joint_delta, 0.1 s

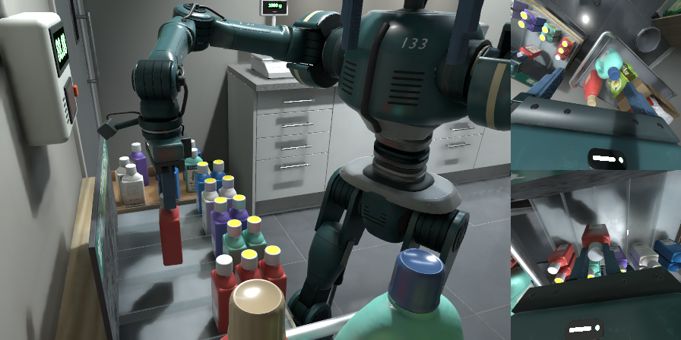R joints 102 26 -109 78 -76 79 69, 540 -138 191, 0 0 -100, -34 -94 0, 26. L joints 149 31 -125 82 -43 99 -141, 438 199 479, 0 0 -100, 0 100 0, 110. Torso joints 467. Base. Camera 834 409 529, -61 -67 -42, -74 67 1

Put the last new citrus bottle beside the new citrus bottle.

R467387517383504507462491 L500500500501500500500500
